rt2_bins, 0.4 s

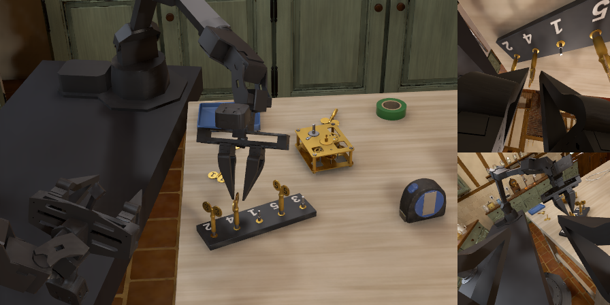R 238 -220 191, 17 98 -12, 97 -19 -17, 66. L 380 -47 74, -3 -57 -82, 100 -8 2, 16. Camera 570 -1037 804, -17 82 -54, 98 17 -4

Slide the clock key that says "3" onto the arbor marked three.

0 128 128 128 128 128 128 0 130 128 146 132 131 138 193
